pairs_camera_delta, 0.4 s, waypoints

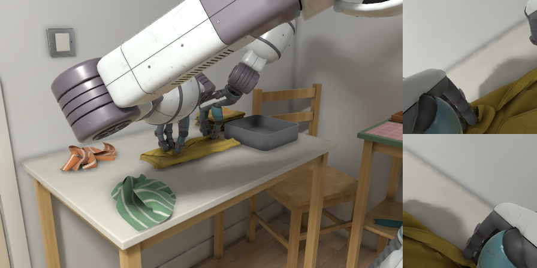R 34 -4 1341, -4 94 35, -68 -28 68, 17, tips 22 39 153, 30 76 155, 6 77 155. L -90 40 1183, -4 94 35, 71 27 -65, 20, tips 21 -38 153, 29 -78 154, 6 -78 154. Camera 439, 0 -95 -30

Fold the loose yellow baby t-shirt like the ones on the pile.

R: position x=+1 y=+0 z=-4 rotation rx=-4.1 ry=+1.5 rz=-3.6 grip=+10 thumb thumb_x=+0 thumb_y=-6 thumb_z=+0 index index_x=+0 index_y=+7 index_z=+0 middle middle_x=+0 middle_y=+6 middle_z=+0 | L: position x=+1 y=+0 z=-3 rotation rx=-4.0 ry=+1.5 rz=-3.6 grip=+11 thumb thumb_x=+0 thumb_y=+6 thumb_z=+0 index index_x=+0 index_y=-6 index_z=+0 middle middle_x=+0 middle_y=-6 middle_z=+0
